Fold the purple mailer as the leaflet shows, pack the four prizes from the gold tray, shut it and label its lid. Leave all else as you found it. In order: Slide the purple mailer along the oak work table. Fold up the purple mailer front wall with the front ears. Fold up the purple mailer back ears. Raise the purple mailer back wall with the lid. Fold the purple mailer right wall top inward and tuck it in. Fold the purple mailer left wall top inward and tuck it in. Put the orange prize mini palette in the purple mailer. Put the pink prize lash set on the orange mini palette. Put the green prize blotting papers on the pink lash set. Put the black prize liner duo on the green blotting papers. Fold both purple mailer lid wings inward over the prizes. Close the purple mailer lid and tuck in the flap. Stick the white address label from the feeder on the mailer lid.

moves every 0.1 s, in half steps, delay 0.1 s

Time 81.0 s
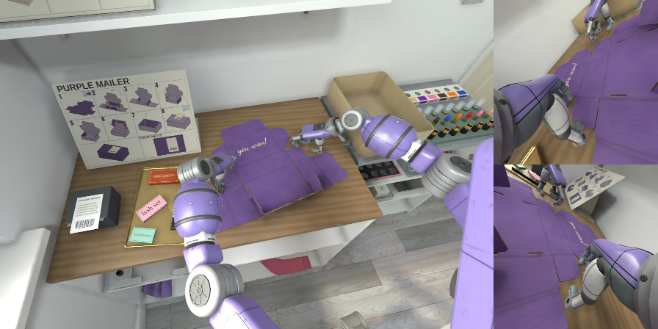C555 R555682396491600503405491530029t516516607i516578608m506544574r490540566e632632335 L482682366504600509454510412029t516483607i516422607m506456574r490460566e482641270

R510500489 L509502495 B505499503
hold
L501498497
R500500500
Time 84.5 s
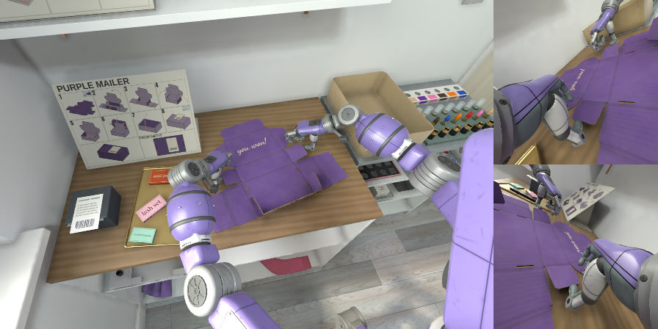C555 R548679398476597496406478528029t515517607i516578608m506544574r490540566e624634337 L481679368519597515459522411029t515483607i516422607m506456574r490460566e482642272

R475480489497500506500t505501499 L525480511t505500499
R470482488t504500499 L529482513
R470486488 L529486513
R479496491t502498500 L521496509t504502500
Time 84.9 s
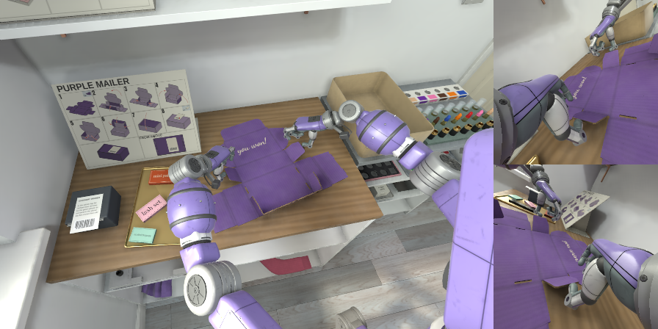C555 R544673397473596494407475528027t518519606i516578608m506544574r490540566e623633337 L485673370522596516460524412027t517482606i516422607m506456574r490460566e482641273

R490504494 Lt503503500
Rt501497501
Rt500496501 Lt501504500
R496508498t500496501 L505506501
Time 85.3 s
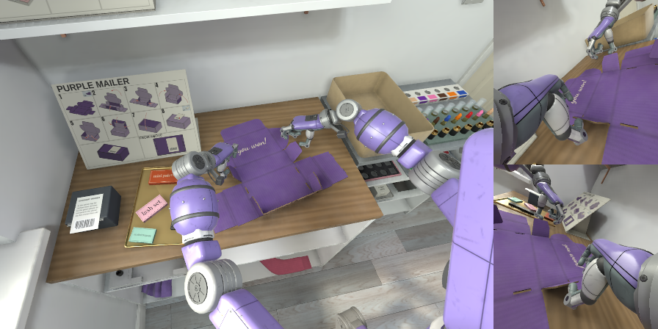C555 R542672396473596494407475528027t518518606i516578608m506544574r490540566e623633337 L486672371522596516460524412028t518482606i516422607m506456574r490460566e482641273

R483502494 L516502507t501504500
R468496489t501497501 L526496513501500497500t501504500
R463500484t501497500e487496501 L532500516t500504500
R466508485498502504500e491500501 L532506516501498495500
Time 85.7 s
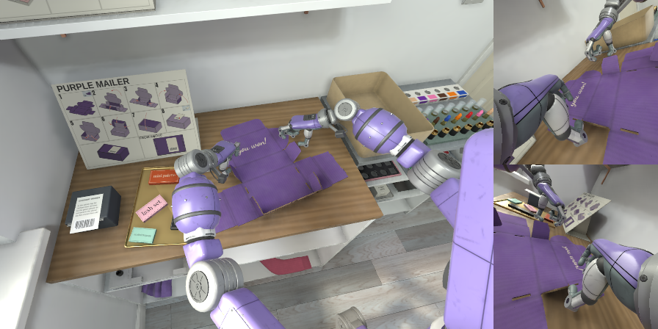C555 R538670395473596494407475528030t517516607i516578608m506544574r490540566e621631337 L490670372523596517460525412030t517484607i516422607m506456574r490460566e484640274

R466516485495504507500 L535514517502494492500t500503500
R461520485493508511500t500498500 L536520518503492489500
R462524487493510508500 L533528518501490490500
R467516487496512505500 L532518519502488492500t499501499
